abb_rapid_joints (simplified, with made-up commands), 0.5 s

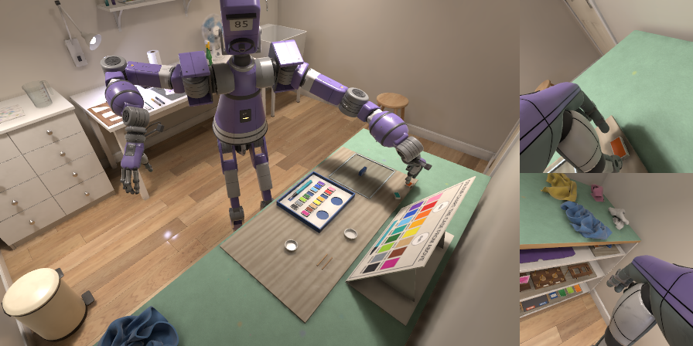R joints 85 116 -80 135 -123 52 -121, 312 -451 187, 0 0 -100, 91 -42 0, 96, tips 15 -12 123, 21 106 124, 4 106 125, -13 107 122. L joints 80 49 -68 40 42 -87 107, 487 598 50, 0 0 -100, 38 -92 0, 21, tips 15 -21 124, 15 -72 125, 7 -43 74, -10 -40 66. Torso joints 494. Base. Camera 1157 -237 854, -73 19 -65, 28 96 -3
T_ROB_R: MoveAbsJ [84.8,116.3,-79.9,134.7,-122.5,52.1,-120.7], v10, fine, tool0;
T_ROB_R: g_MoveTo 96.0;
T_ROB_R: Set_thumb [15.0,-12.1,123.0];
T_ROB_R: Set_index [21.1,105.7,124.2];
T_ROB_R: Set_middle [4.0,106.3,125.3];
T_ROB_R: Set_ring [-12.5,106.7,121.6];
T_ROB_L: MoveAbsJ [80.2,49.4,-67.8,40.2,41.6,-86.5,106.5], v10, fine, tool0;
T_ROB_L: g_MoveTo 21.0;
T_ROB_L: Set_thumb [14.7,-21.4,124.3];
T_ROB_L: Set_index [15.0,-71.6,125.4];
T_ROB_L: Set_middle [6.5,-43.2,73.7];
T_ROB_L: Set_ring [-9.8,-40.4,65.7];
Set_torso [493.8];
Set_base [0.0,0.0,0.0];

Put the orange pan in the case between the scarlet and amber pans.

T_ROB_R: Set_thumb [14.9,-12.0,123.1];
T_ROB_R: Set_index [21.1,105.6,124.2];
T_ROB_R: Set_ring [-12.6,106.7,121.6];
T_ROB_L: MoveAbsJ [78.7,46.3,-67.5,34.3,41.0,-82.5,105.9], v60, fine, tool0;
T_ROB_L: g_MoveTo 20.8;
T_ROB_L: Set_thumb [14.9,-20.7,124.3];
T_ROB_L: Set_index [15.0,-71.4,125.3];
T_ROB_L: Set_middle [6.5,-43.3,73.9];
T_ROB_L: Set_ring [-9.8,-40.4,64.9];
